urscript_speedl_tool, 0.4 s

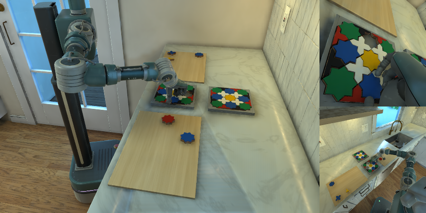R 57 592 901, 1 100 0, 53 0 85, 27, tips 16 19 107, 16 76 107, 7 45 63, -10 43 56, -22 42 51. Base. Camera 610, -1 57 82, 100 1 0

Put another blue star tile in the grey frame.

speedl(in_tool([0.001, 0.001, 0.002, 0.00, 0.00, 0.00]), a=5)
rq_move(175)
set_thumb([0.000, -0.005, 0.001])
set_index([0.000, 0.002, 0.000])
set_middle([0.000, -0.002, 0.020])
set_ring([0.001, -0.007, 0.014])
set_little([0.002, -0.006, 0.016])
set_base([0.000, 0.000, 0.000])
